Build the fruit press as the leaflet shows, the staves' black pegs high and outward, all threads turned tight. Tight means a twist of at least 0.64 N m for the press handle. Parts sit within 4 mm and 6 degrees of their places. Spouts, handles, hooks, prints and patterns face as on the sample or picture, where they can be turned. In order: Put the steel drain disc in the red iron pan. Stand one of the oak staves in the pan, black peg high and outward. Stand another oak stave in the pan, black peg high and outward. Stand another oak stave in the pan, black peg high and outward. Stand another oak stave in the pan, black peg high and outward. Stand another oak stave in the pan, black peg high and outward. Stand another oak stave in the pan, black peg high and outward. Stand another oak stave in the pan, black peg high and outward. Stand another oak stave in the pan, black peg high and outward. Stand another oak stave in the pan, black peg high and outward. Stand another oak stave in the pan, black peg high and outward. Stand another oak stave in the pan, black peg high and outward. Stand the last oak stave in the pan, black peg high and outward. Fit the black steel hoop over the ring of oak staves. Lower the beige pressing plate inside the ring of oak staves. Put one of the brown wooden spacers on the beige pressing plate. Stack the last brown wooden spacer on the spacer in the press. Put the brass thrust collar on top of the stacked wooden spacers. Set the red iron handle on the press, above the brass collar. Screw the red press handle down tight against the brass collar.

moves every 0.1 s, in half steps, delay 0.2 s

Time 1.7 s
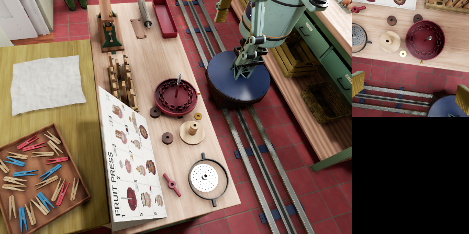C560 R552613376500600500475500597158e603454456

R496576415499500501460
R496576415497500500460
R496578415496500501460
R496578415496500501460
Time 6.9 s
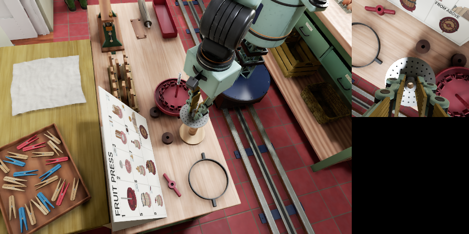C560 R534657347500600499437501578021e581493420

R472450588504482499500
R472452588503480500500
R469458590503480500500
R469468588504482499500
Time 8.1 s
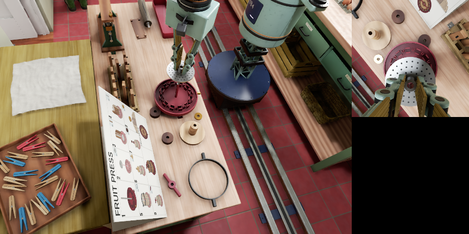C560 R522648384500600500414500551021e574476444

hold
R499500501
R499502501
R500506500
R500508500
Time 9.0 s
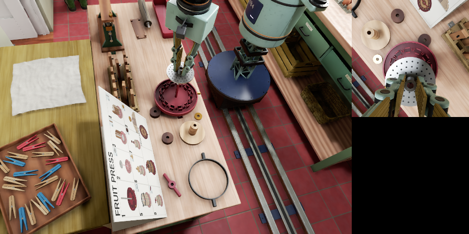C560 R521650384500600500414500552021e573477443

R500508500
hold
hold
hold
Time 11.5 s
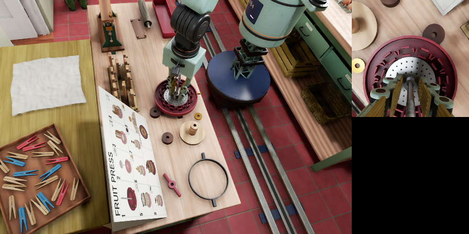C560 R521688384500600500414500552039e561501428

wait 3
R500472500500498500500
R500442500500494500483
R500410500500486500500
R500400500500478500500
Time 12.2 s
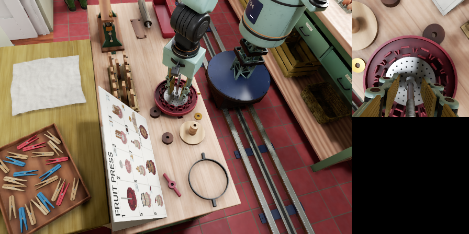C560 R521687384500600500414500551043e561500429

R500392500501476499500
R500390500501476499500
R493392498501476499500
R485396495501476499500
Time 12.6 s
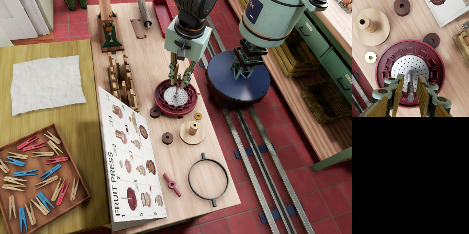C560 R522666384499600499408499539026e568486437

R457416488501476499500
R430446482503474497500
R410490479503476497500
R402524475501476499500
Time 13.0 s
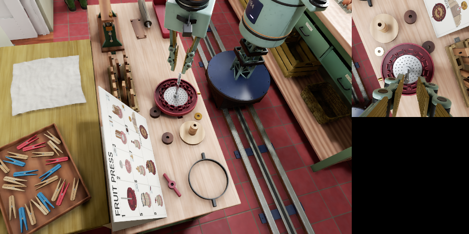C560 R518645383499600499403499523026e573476445

R402550475500476500500
R402558475499476501500
R403560477497476503500
R410560479498476504500
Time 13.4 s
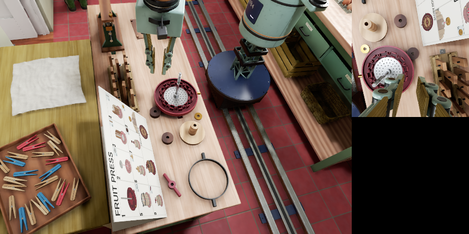C560 R499647378501600501400501505026e562487442

R427558482497476506500
R451554488497476506500
R473542494497480506500
R487528498498486504500
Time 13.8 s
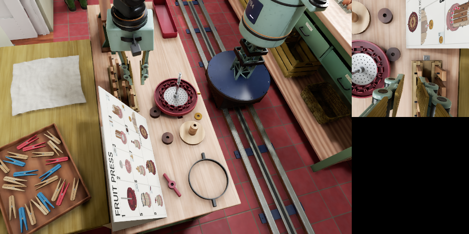C560 R481658374502600501401502487026e549503437

R497516500498492504500
R499508499499496501500
R500504500
hold
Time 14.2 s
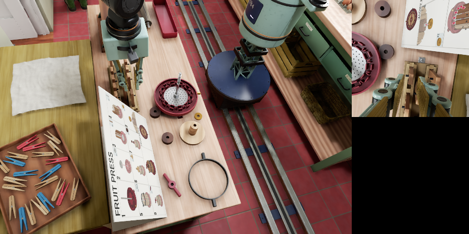C560 R478664373500600500403501476026e547508436

hold
hold
R500516500
R499532499500498500500
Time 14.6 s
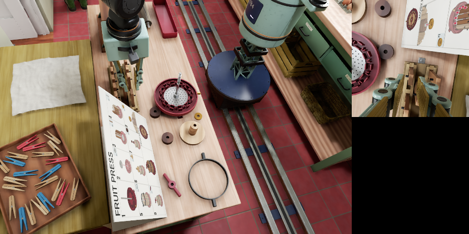C560 R478665373500600500403500476026e546508436

R499542499
R499538499
R500528500
R500520500499500501474
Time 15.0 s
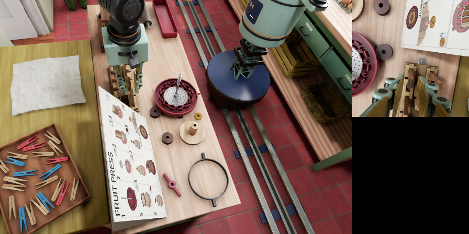C560 R477670373501600500403501475026e545511435

R500508500
R500504500
hold
hold
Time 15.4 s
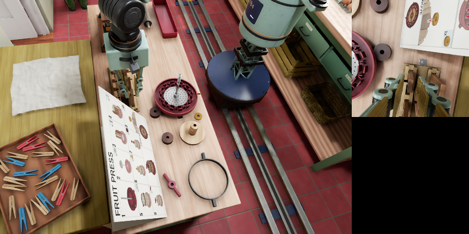C560 R477674373500600500403500475021e544514434

hold
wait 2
R500488500
R500476500
R500468500
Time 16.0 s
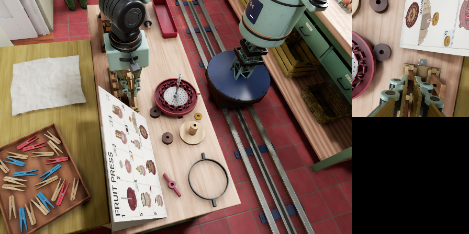C560 R477675373500600500403500475009e544514434

R500470500501502499500
R501472501501518499500
R504472502500538500500
R510474502500558500500
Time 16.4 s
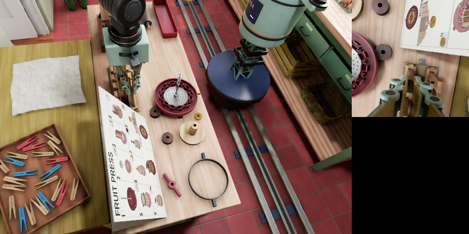C560 R477669373500600500403500475009e545511435

R517476504500570500500
R521482505501576499500
R525488507501576499500
R527492506501576499500
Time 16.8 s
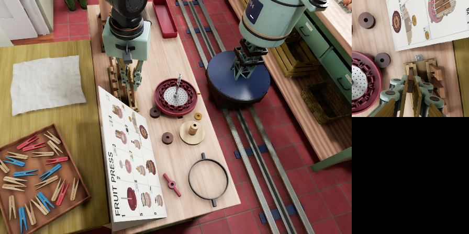C560 R479664373500600499401500513009e548506436

R529492506501576499500
R528494507501576499500
R528494507501576499500
R528494507500578500500
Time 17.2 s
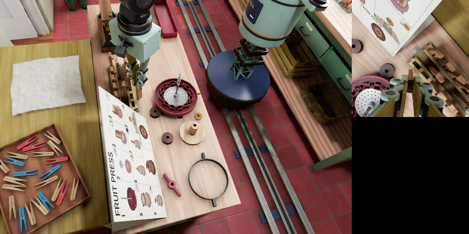C560 R485662375500600500423500564009e551502437

R528494507500578500500
R529494509500576497500
R528494507500576497500
R528494507501576499500
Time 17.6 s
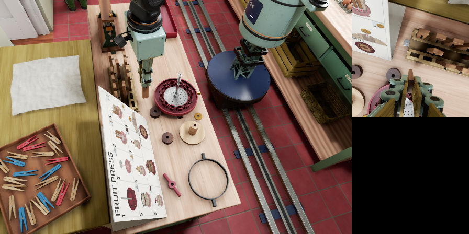C560 R491661376499600500469500595009e554497438

R528494507501576499500
R528496507501578499500
R528496507500576500500
R529496506500576500500
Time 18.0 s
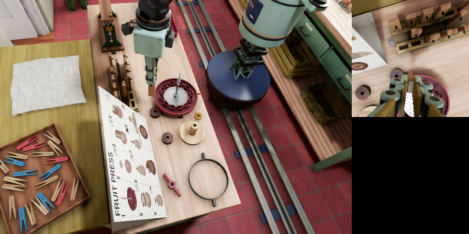C560 R497659378500600500524500597009e557494438

R529498506500578500500
R525506507501578499500
R522514507500574497500
R515516505500560497500
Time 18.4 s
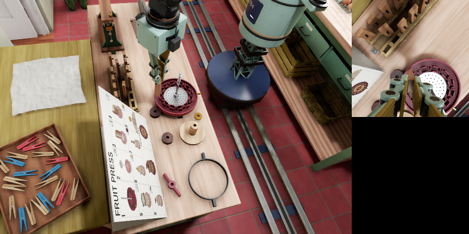C560 R503659379499600500572500569009e561490439

R510516502500544500500
R503512500500526500500
R500506500500514500500
R500502500
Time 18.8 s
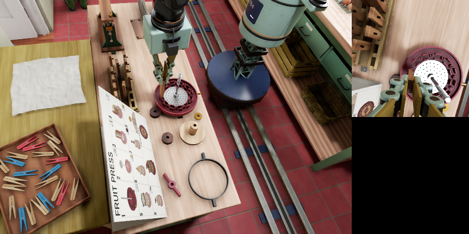C560 R506662380500600500595500531009e561491438

hold
R500500500
hold
hold
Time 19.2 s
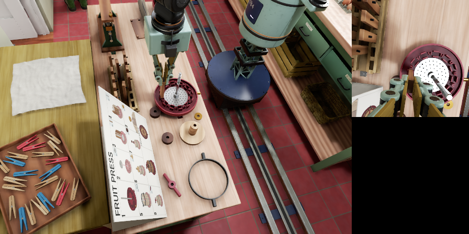C560 R506663380500600500597500525009e561491438

R500502500
R500506500
R500510500
R500512500
R500510500
R500512500
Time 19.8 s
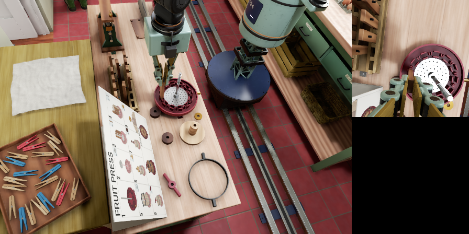C560 R506664380500600500597500525009e561492437

R500510500
R500512500
R500512500
R500512500
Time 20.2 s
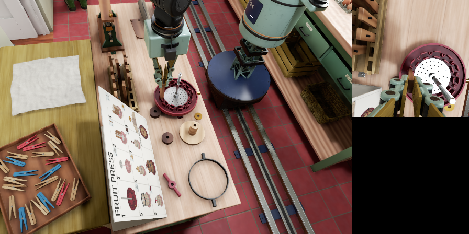C560 R506666380500600500597500525009e560493436

hold
hold
hold
R500500500500500500515
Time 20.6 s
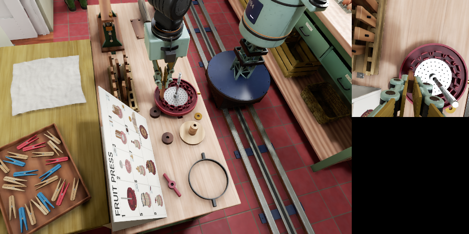C560 R506668380500600500597500525009e559494436

hold
hold
hold
hold
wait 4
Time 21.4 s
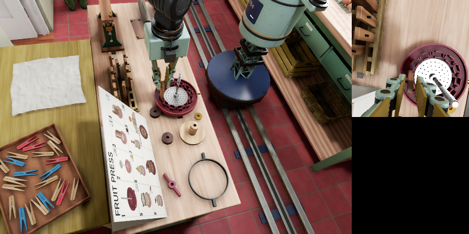C560 R506668380500600500597500525025e559494436

hold
hold
R500474500
R493450504
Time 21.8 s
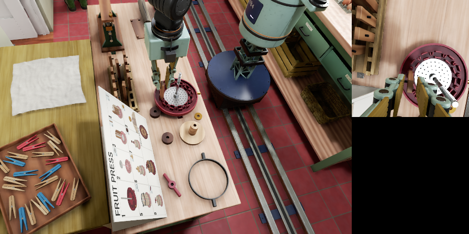C560 R506668380500600500597500525025e559494436

R465446512
R434466522
R415490531501502499500
R411500532
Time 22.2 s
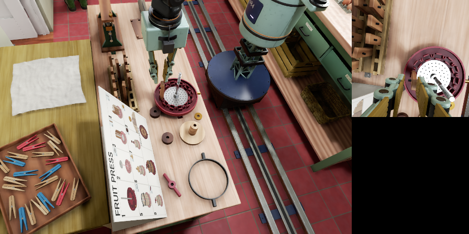C560 R502659382500600500597500525025e561490439

R408506532
R411508532
R426514529
R442524520498502504500
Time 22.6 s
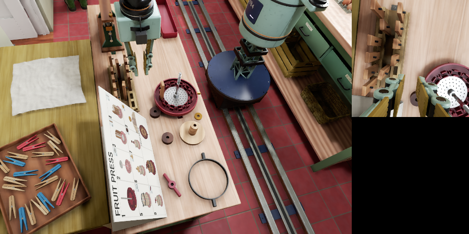C560 R483659388501600501597499525025e551495444

R468524513
R486520505
R497512500
hold
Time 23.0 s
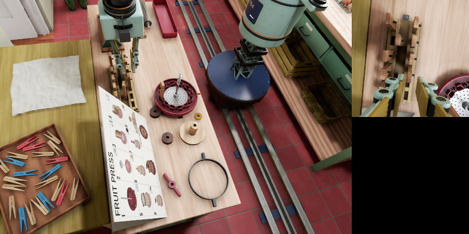C560 R473663392501600500597499524025e543501447

hold
R501500501
hold
hold
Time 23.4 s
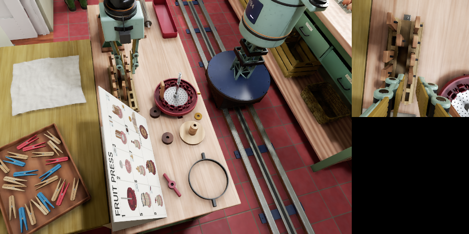C560 R473665392500600500597500524025e543502447

R499516499
R497532497
R497542497
R499538499500500500500
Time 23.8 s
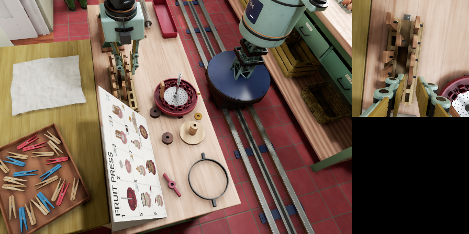C560 R473667392500600500597500524025e542502446

R497528500
R499520501500500500476
R500510500
R500504500
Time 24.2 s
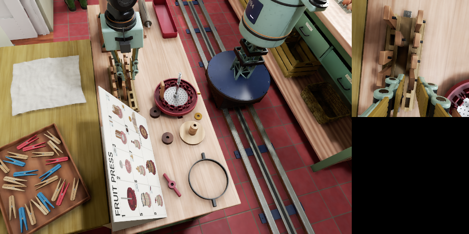C560 R472674392500600500597500524025e540508444

hold
hold
hold
hold
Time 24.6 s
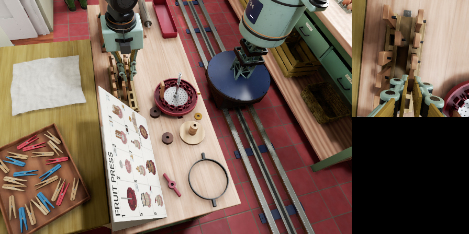C560 R472675392500600500597500524009e539509444

hold
R500484500
R501466499500498500500
R503454500500484500500
R504458499500466500500
R514464498501446499500
